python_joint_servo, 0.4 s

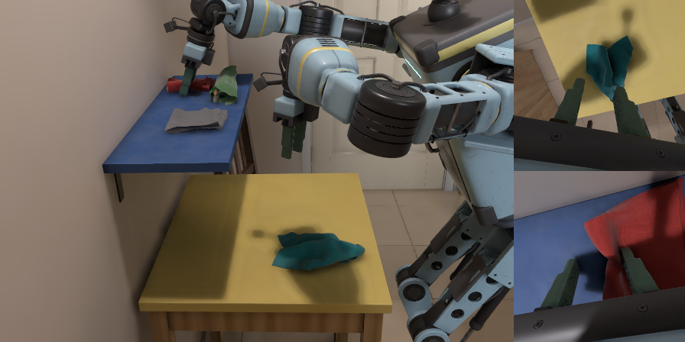R joints 125 0 -82 35 -102 86 -146, 719 -74 349, 36 1 -93, 0 -100 -1, 54. L joints 125 47 -88 119 96 -94 42, 443 192 281, 11 1 -99, -50 -87 -6, 37. Torso joints 429. Base. Camera 435 1187 715, 8 -90 -44, -100 -6 -5
right.servo_j([2.187, 0.003, -1.429, 0.602, -1.774, 1.502, -2.543])
right.gripper.move(0.054)
left.servo_j([2.190, 0.815, -1.528, 2.075, 1.669, -1.640, 0.741])
left.gripper.move(0.037)
torso.move(0.429)
base.move(0.000, 0.000, 0.000)

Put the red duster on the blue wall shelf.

right.servo_j([2.204, 0.004, -1.427, 0.606, -1.772, 1.511, -2.541])
right.gripper.move(0.051)
left.servo_j([2.190, 0.815, -1.528, 2.076, 1.669, -1.640, 0.742])
